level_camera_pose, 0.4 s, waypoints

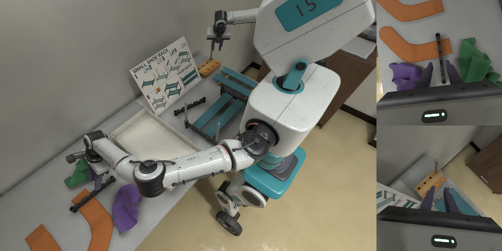R 161 759 1136, 3 91 42, 100 -1 -6, 30. L -422 861 318, -29 91 -28, -70 0 71, 42. Base. Camera 960, -2 81 58, 100 2 0
R540690534503591542600499494030 L394715330471591472430500571042 B500500500

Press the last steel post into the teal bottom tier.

R537692556494590542599500514030
